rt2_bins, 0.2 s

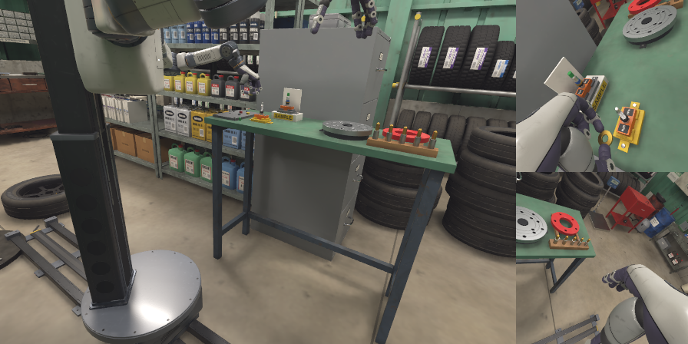R 555 -286 1214, 0 0 -100, 100 0 0, 96, tips 15 -12 123, 21 106 124, 4 106 125, -13 107 122, -28 104 102. L 490 359 996, -1 -12 -99, -100 1 1, 10, tips 16 -26 107, 19 -58 108, 6 -45 64, -10 -42 57, -22 -41 52. Base. Camera 230 -903 1129, 22 90 -38, 97 -22 5

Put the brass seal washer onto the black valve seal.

0 128 128 128 128 128 128 0 128 128 128 128 128 128 128 128 128 128 128 128 128 128 128 150 115 126 126 127 128 238 128 128 128 128 128 128 128 128 128 128 128 128 128 128 128 128 128 128
